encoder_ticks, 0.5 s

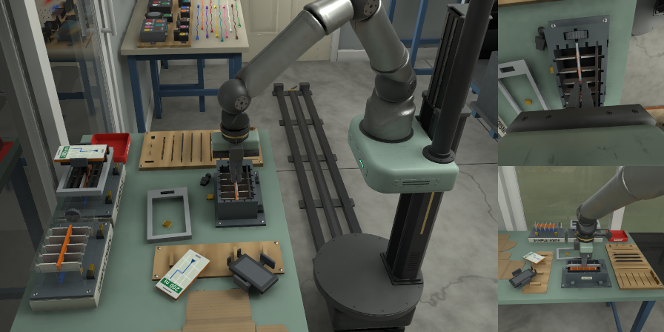R joints -41 35 -15 91 11 55 112, 521 287 930, -1 2 -100, -100 0 1, 2. Torso joints 488. Base. Camera 571 1276 1674, -7 -81 -58, -100 8 1
1584,2445,1881,3088,2177,2675,3323,2,488,0,0,2048

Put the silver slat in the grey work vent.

1581,2451,1880,3087,2175,2672,3325,12,488,0,0,2048
